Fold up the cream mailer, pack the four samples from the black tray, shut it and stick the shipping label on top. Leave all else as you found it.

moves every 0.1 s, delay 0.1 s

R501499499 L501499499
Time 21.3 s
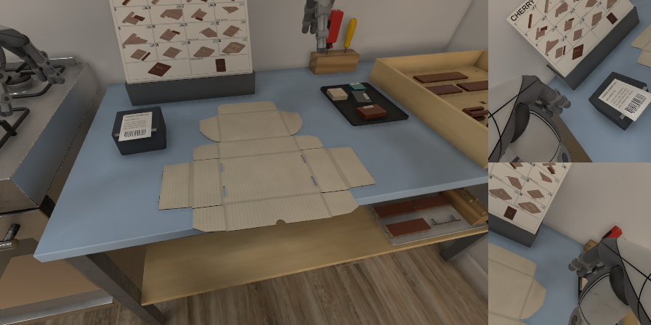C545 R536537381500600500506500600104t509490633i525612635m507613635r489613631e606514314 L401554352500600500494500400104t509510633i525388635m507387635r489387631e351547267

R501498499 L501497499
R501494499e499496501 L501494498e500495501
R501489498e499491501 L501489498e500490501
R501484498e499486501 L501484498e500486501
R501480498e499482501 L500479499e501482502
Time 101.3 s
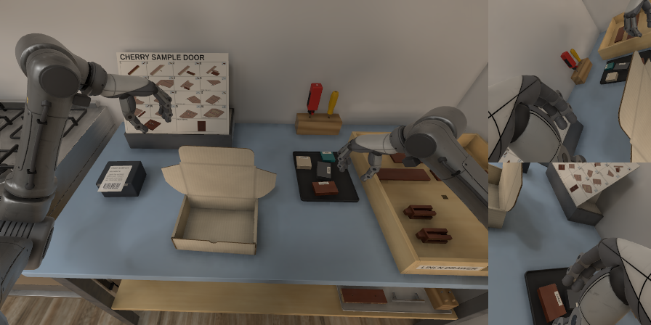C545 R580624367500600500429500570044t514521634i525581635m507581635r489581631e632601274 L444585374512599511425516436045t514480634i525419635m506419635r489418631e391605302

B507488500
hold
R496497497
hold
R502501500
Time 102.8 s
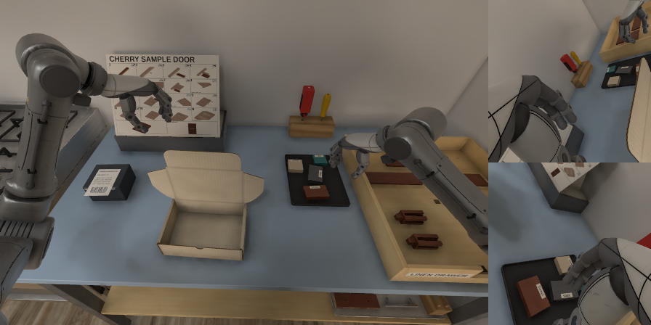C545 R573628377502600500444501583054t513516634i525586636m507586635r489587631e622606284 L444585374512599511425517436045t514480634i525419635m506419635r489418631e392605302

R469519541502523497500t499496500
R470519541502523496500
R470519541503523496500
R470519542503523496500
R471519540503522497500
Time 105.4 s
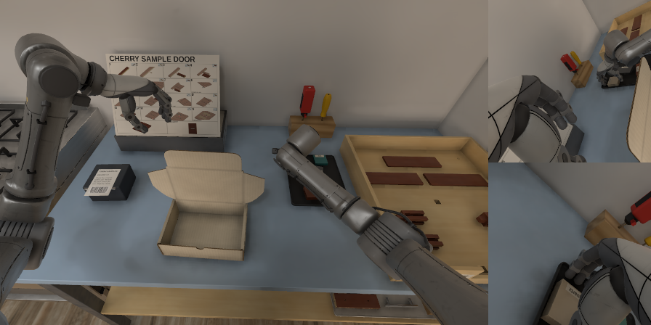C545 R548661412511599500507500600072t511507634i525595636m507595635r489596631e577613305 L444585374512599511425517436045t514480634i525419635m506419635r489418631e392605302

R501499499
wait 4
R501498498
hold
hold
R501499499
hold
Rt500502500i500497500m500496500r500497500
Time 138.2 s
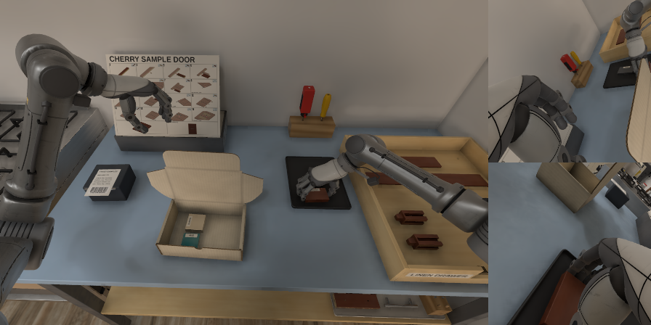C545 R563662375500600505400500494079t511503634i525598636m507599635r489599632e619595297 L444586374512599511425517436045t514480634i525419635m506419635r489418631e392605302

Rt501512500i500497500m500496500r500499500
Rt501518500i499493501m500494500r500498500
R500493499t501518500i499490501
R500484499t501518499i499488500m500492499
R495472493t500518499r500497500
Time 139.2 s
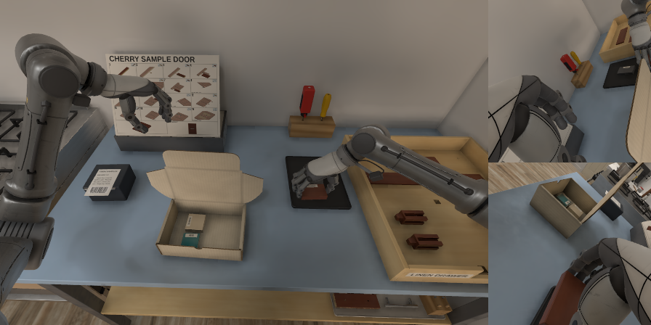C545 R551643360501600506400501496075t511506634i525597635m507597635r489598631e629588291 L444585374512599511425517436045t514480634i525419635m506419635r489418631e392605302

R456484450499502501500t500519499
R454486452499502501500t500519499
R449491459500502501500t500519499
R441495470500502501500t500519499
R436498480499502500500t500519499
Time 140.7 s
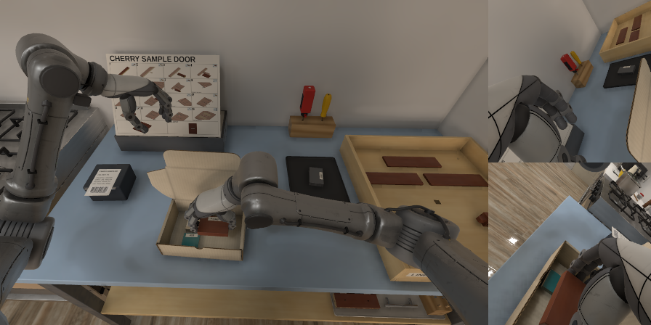C545 R481638330501600505400500505075t511506634i525597635m507598635r489598631e589607307 L445586374512599511425517436045t514480634i525419635m506419635r489418631e393605302

Rt499519499
Rt499519499
R502500500t499519499
Rt499519499
Rt499519499
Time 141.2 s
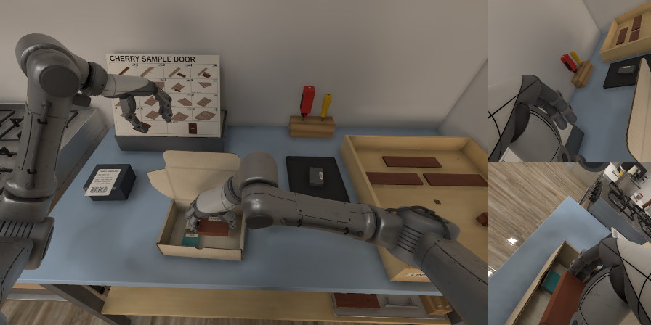C545 R482638330500600505400500505075t511506634i525597635m507597635r489598631e589607307 L445586374513599511425517436045t514480634i525419635m506419635r489418631e393605302

Rt499519499
R501499499t499519499
R501500499t499519499
R502509499t499519499
R502520498t499519499
R502529498t499519499e500516486
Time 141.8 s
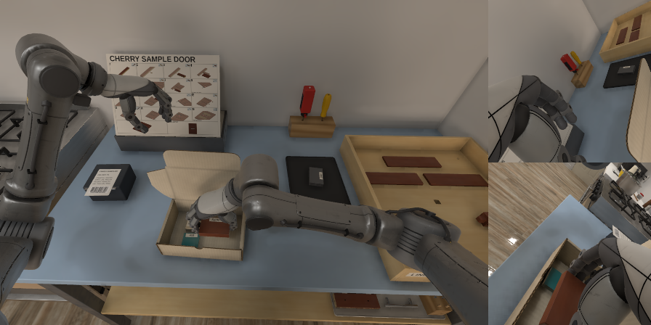C545 R482641331500600505400500505075t511506634i525597635m507597635r489598631e589608306 L445586374513599511425517436045t514480634i525419635m506419635r489418631e392605302

R502534498t499519499
R501536498t499519499
R501534499t499519499
R501525499t498519499
R501513499t498519499
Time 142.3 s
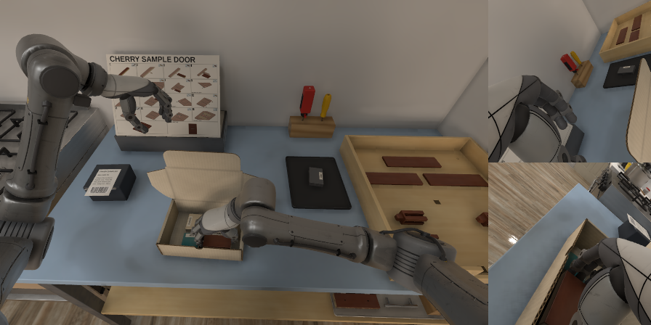C545 R482660330500600505400500505075t511506634i525597635m507597635r489598631e589617298 L445586374512599511425517436045t514480634i525419635m506419635r489418631e392605302

R501505498t498519499
Rt498519499
Rt498519499
Rt498519499
Rt498519499
Rt498519499
Rt498519499
R500498499t498519499
Rt498519499i500490501
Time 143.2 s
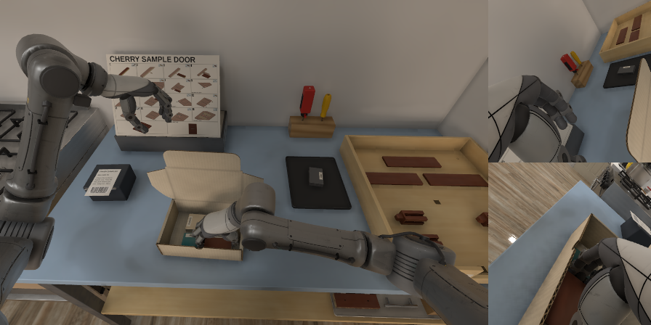C545 R482662330500600505400500505075t511506634i525597635m507597635r489598631e589618297 L445586374512599511425517436045t514480634i525419635m506419635r489418631e392605302

Rt498519499
Rt498519499
Rt498519499r501498500
R501498499t499509500i500495500m500497500r500499500
R501497499t500501500i499500500m499500500r499500500
R501496499t500499500i500501500m500501500r500501500
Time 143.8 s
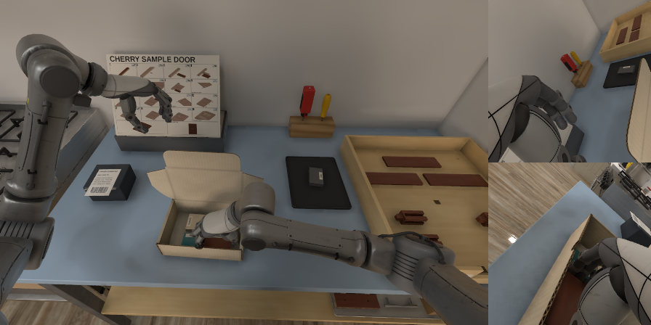C545 R482661330500600505400500505075t511506634i525597636m507598635r489598631e589617298 L445586374512599511425517436045t514480634i525419635m506419635r489418631e392605302

R501495499i500501500r500501500
R501490499t500499500i500501500m500501500r500502500
R501483499i500501500m500501500r500502500
R496473500t499495500i500505500m500505500r500505500
R487462504t499494500i500505500
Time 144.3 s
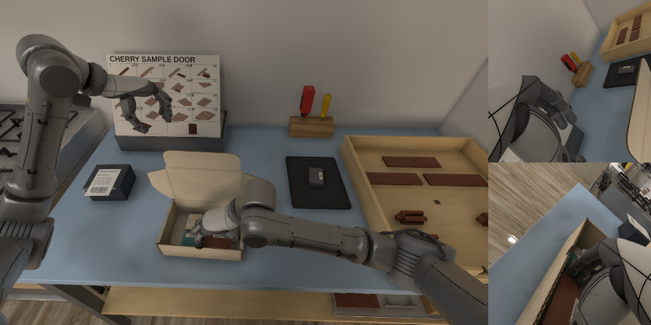C545 R482657330500600505400500505079t511504634i525599636m507599635r489600631e589616299 L445586374512599511425517436045t514480634i525419635m506419635r489418631e392605302

R488457506500502500500
R502456505500504500500
R525466503500508501500
R550482499500512501500t500501500
R564494498499516500500
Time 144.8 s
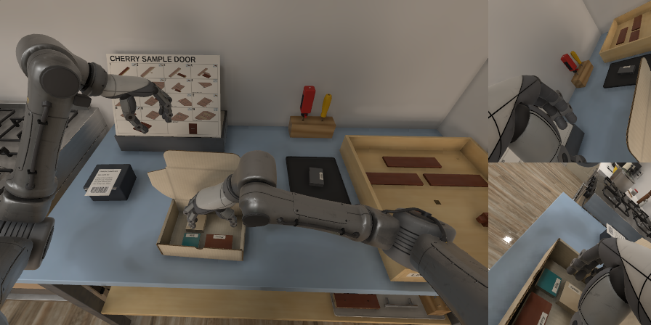C545 R486636333500600506401499514090t510498634i525604636m507604635r489604631e595608303 L445586374513599511425517436045t514480634i525419635m506419635r489418631e393605302

R569499501499521499500
R568500505500524499500
R567500507500527500500e543505458
R565501513500528500500e535504461
R561502522500529499500
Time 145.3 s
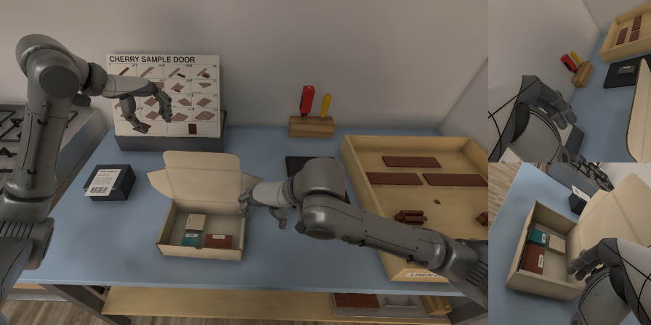C545 R520635336501600505415499553089t510499634i525604636m507604635r489604631e619610283 L444586374513599511425517436045t514480634i525419635m506419635r489418631e392605302

R553503534499529499500
R543505546499529499500
R537507555500529498500
R534508558501529498500
R533508558501529498500
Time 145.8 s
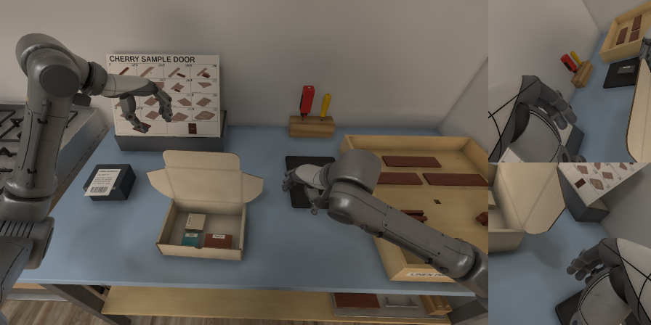C544 R543637355503600502449500586089t510499634i525604636m507604635r489604631e621610281 L444585374512599511425517436045t514480634i525419635m506419635r489418631e392605302

R533510558501529498500
R532512557501528497500
R532513558502528496500
R528511551502525496500
R521509537502518497500
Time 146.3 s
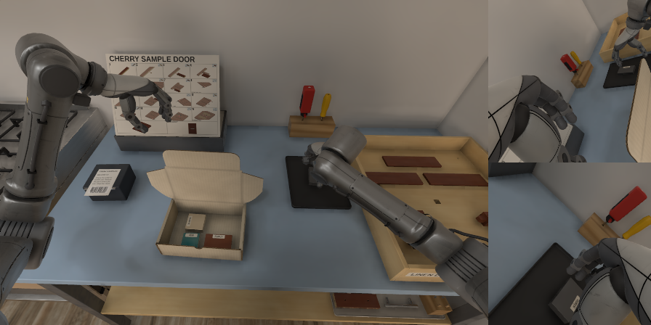C545 R560642386507600498499502600089t510499634i525604636m507604635r489604631e608611292 L444585374512599511425517436045t514480634i525419635m506419635r489418631e392605302

R514505522501511497500
R507503509501505498500
hold
hold
hold
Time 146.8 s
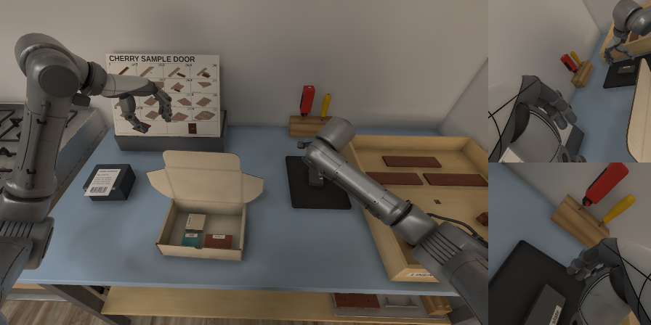C545 R566645398510599498517501599089t510499634i525604636m507604635r489604631e602610298 L444585374512599511425517436045t514480634i525419635m506419635r489418631e392605302

hold
hold
hold
R500500499
hold
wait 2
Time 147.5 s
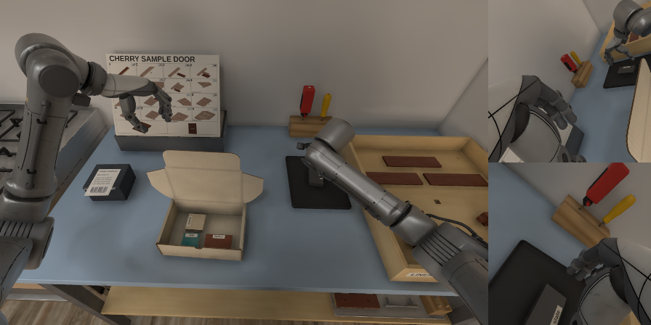C545 R566645398510599498517500599089t510499634i525604636m507604635r489604631e602610298 L444585374512599511425517436045t514480634i525419635m506419635r489418631e392605302

R500509500t499496500i500503500m500504500r500504500
R499521501i500504500e495503500
R499530502
R500532502
R500526500
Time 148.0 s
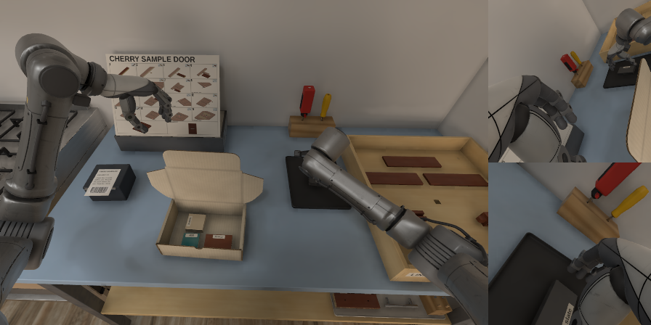C545 R565657399510599498517501599097t509495634i525608636m507608635r489608631e599613297 L444586374512599511425517436045t514480634i525419635m506419635r489418631e392605302

R500516499
R501507499
hold
hold
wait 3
R501498499
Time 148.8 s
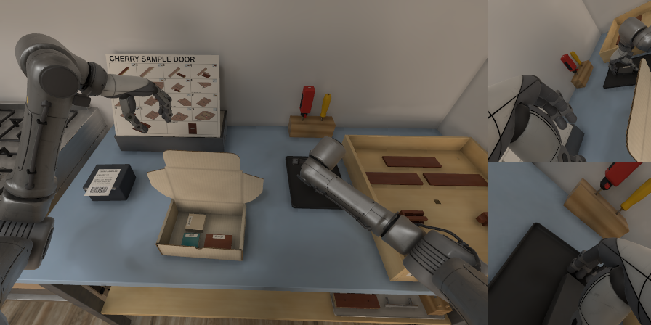C545 R565662399510599498517500599097t509495634i525608636m507608635r489608631e598614296 L444586374512599511425517436045t514480634i525419635m506419635r489418631e392605302

hold
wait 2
Rt501504500i500497500m500497500r500497500
Rt501505500i500496500m500495500r500495500
hold
Rt501505500i500497500m500495500r500495500
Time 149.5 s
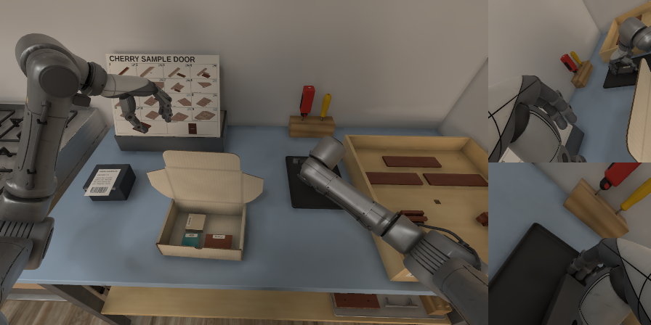C545 R565661399510599498517500599089t510499634i525605636m507604635r489604631e598614296 L444586374512599511425517436045t514480634i525419635m506419635r489418631e392605302

Rt501505500i500497500m500495500r500495500
Rt501505500i500497500m500495500r500495500
Rt501505500i500497500m500495500r500495500
Rt501505500i500497500m500495500r500495500
Rt500501500i500497500m499500500r500499500
Ri500497500m500501500r500501500
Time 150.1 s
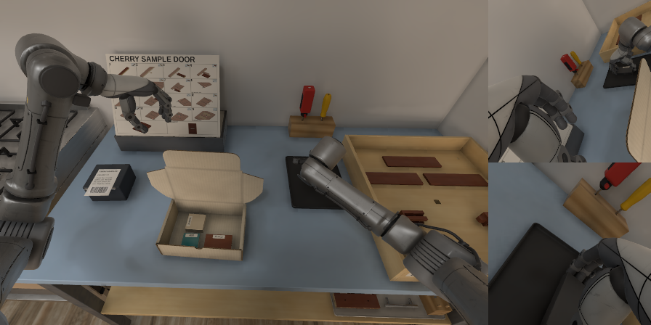C545 R565661399510599498517500599078t511504634i525599636m507598635r489597631e598614296 L444586374512599511425517436045t514480634i525419635m506419635r489418631e392605302

Ri500497500
Rt500502501i500501500
Rt500509501i500498500m500497500r500499500
Rt501516500i500494500m500495500r500498500
Rt501520499i499490500m500494499r500497500
Rt501518499
R500494499t500517499
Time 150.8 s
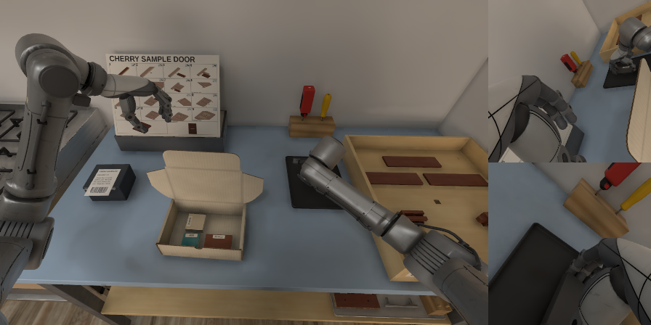C545 R566661399510599498517500599075t511507634i525598635m507598635r489598631e598614296 L444586374512599511425517436045t514480634i525419635m506419635r489418631e392605302

R500485499t500517499m500494500r500497500
R497474492500497500500t500518499
R491464480500491500500t500518499
R483464466500484500500t500518499e525494489
R477473454500478500500t500518499
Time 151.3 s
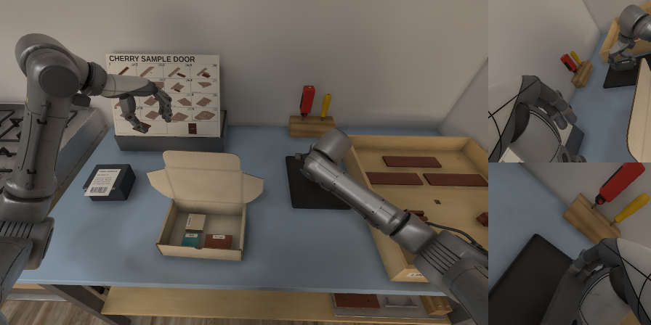C545 R563650394510599499508500600075t511506634i525598635m507598635r489598631e602613295 L444586373513599511425517436045t514480634i525419635m506419635r489418631e392605302

R473481447500474500500t500517499
R472484445499473500500t500517499
R471485444499473501500t500517499
R471487444499473501500t500518499r500497500
R471489443499473500500t500518500e520492487
